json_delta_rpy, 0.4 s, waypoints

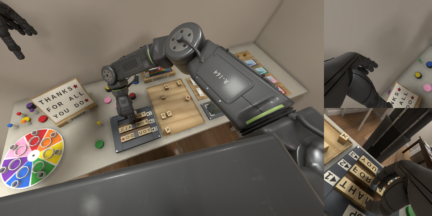R 389 69 66, -3 0 -100, -99 -10 3, 31, tips 12 17 104, 21 61 105, 5 62 105, -8 36 48, -19 35 44. L 482 261 393, 0 0 -100, -100 0 0, 81, tips 13 10 103, 18 -89 104, 3 -90 105, -11 -90 102, -24 -88 86. Base. Head -13 61. Camera 117 -11 590, 47 -11 -88, -22 -98 0

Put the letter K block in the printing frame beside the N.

{"right": {"position": {"x": -76.1, "y": -126.8, "z": 2.5}, "rotation": {"roll": 0.0, "pitch": -1.2, "yaw": 9.9}, "grip": 0.40, "thumb": {"thumb_x": 0.4, "thumb_y": -0.6, "thumb_z": 0.0}, "index": {"index_x": -1.0, "index_y": 1.0, "index_z": 0.0}, "middle": {"middle_x": 0.0, "middle_y": 0.5, "middle_z": 0.0}, "ring": {"ring_x": 0.1, "ring_y": -1.0, "ring_z": 5.5}, "little": {"little_x": 0.7, "little_y": -2.4, "little_z": 5.9}}, "left": {"position": {"x": -0.1, "y": -0.4, "z": 0.1}, "rotation": {"roll": 0.1, "pitch": -0.1, "yaw": 0.0}}, "base": {"forward": 0.0, "left": 0.1, "turn_left": 0.0}}
